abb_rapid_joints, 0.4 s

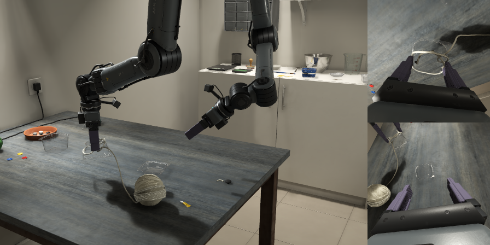R joints -4 18 -108 82 83 -31 -151, 142 -41 168, 76 12 -64, 16 -99 0, 88. L joints 4 -4 -12 71 10 -76 50, 433 155 131, 0 0 -100, -74 67 0, 75. Torso joints 697. Base. Camera -529 1090 592, 51 -81 -29, -85 -53 -2
T_ROB_R: MoveAbsJ [-3.6,18.3,-108.0,82.5,82.9,-31.2,-150.7], vmax, fine, tool0;
T_ROB_R: g_MoveTo 88.0;
T_ROB_L: MoveAbsJ [4.4,-3.6,-11.7,71.3,10.2,-76.0,49.8], vmax, fine, tool0;
T_ROB_L: g_MoveTo 75.0;
Set_torso [697.1];
Set_base [0.0,0.0,0.0];

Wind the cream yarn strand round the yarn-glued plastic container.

T_ROB_L: MoveAbsJ [1.7,-1.2,-17.4,86.3,14.0,-88.2,51.2], vmax, fine, tool0;
T_ROB_L: g_MoveTo 72.8;
